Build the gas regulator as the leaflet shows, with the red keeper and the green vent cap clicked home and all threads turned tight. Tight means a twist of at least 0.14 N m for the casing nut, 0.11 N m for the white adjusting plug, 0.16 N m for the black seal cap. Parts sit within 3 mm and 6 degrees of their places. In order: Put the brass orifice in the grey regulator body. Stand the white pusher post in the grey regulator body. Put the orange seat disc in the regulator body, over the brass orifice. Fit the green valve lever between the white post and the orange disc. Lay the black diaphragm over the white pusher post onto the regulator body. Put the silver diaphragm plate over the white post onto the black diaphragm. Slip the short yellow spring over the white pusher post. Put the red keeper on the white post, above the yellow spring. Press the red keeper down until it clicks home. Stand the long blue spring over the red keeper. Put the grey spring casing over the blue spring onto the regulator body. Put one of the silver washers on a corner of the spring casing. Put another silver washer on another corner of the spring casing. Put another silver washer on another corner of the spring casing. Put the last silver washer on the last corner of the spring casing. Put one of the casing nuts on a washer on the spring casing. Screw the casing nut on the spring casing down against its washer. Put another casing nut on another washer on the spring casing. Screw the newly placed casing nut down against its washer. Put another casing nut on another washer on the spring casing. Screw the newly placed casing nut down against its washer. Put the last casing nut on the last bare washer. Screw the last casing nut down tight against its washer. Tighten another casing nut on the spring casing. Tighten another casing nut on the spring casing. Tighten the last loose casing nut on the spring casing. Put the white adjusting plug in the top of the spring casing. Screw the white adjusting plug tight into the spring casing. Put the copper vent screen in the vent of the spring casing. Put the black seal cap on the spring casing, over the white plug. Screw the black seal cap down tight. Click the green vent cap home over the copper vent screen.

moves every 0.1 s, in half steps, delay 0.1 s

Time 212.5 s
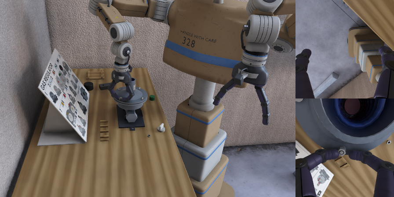C530 R480647505500600499589499455016t500482630i500515630e455551545 L575597414500600500422500562126t500575646i500426647e626518431

R495498507t500503500
Rt500502500
Rt500500501
Rt500499500
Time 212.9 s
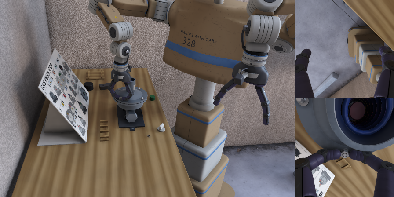C530 R480647506501600499589499455013t500485630i500515630e455551547 L575597413500600500422500562126t500575646i500426647e626518431

R501498502
R492498499
R481498496
R477498498
R481498503
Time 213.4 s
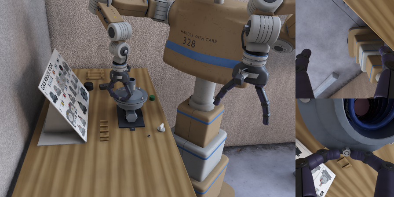C530 R478647506501600499589499455017t500484630i500518631e454551547 L575597413500600500422500562126t500575646i500426647e626518431

R509498495i500496499
R541498484
R540496485i500497499
R511496501i500499500
